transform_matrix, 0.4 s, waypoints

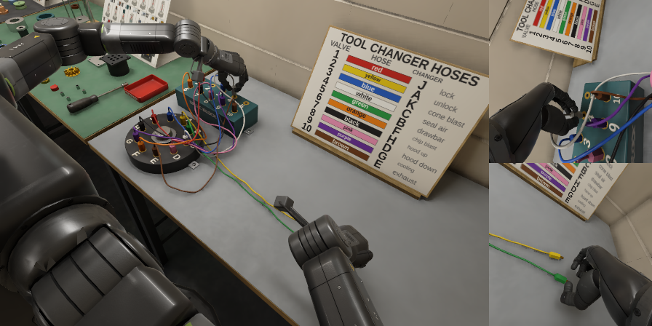R 360 -365 42, 0 0 -100, 96 -26 -1, 15, tips 17 26 106, 17 68 108, 7 43 74, -10 40 66, -21 39 60. L 635 146 110, 30 19 -94, -68 73 -7, 8, tips 16 -33 124, 24 -55 125, 6 -58 126, -10 -43 56, -22 -42 51. Base. Camera 17 -406 645, 53 43 -73, 64 -77 0
right matrix: 0.265 0.964 -0.004 0.360 0.964 -0.265 0.005 -0.365 0.003 -0.005 -1.000 0.042; gripper: 0.015; thumb: 0.017 0.026 0.106; index: 0.017 0.068 0.108; middle: 0.007 0.043 0.074; ring: -0.010 0.040 0.066; little: -0.021 0.039 0.060
left matrix: -0.668 -0.682 0.298 0.635 -0.659 0.728 0.189 0.146 -0.346 -0.070 -0.936 0.110; gripper: 0.008; thumb: 0.016 -0.033 0.124; index: 0.024 -0.055 0.125; middle: 0.006 -0.058 0.126; ring: -0.010 -0.043 0.056; little: -0.022 -0.042 0.051
base: 0.000 0.000 0.000

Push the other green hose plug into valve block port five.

right thumb: 0.017 0.025 0.107; little: -0.021 0.039 0.059
left matrix: -0.668 -0.682 0.297 0.634 -0.659 0.728 0.190 0.145 -0.346 -0.069 -0.936 0.105; gripper: 0.000; thumb: 0.017 -0.048 0.119; index: 0.022 -0.049 0.122; middle: 0.006 -0.050 0.122
